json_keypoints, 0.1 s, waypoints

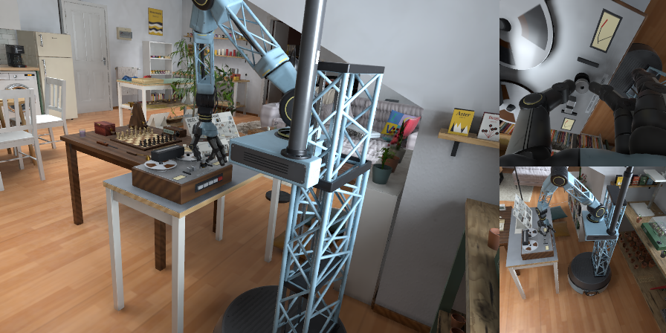R 559 -32 150, 0 0 -100, -92 -39 0, 22, tips 0 -25 176, 30 95 177, 0 21 178, -30 104 173. Base. Camera -507 1002 630, 57 -75 -33, -78 -63 8
{"arm": {"points": [559.7, -32.6, 270.2, 578.7, -24.2, 150.1, 539.7, -40.6, 150.2], "thumb": [0.0, -25.0, 175.9], "index": [30.3, 94.6, 176.7], "middle": [0.0, 20.6, 178.2], "ring": [-30.3, 103.7, 172.7]}, "base": [0.0, 0.0, 0.000]}

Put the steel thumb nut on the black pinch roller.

{"arm": {"points": [559.8, -33.5, 270.1, 574.9, -17.8, 150.0, 543.7, -49.4, 150.1], "thumb": [0.0, -26.8, 176.0], "index": [30.3, 95.4, 176.2], "middle": [0.0, 22.2, 178.3], "ring": [-30.3, 103.8, 173.4]}, "base": [0.2, 0.0, 0.000]}
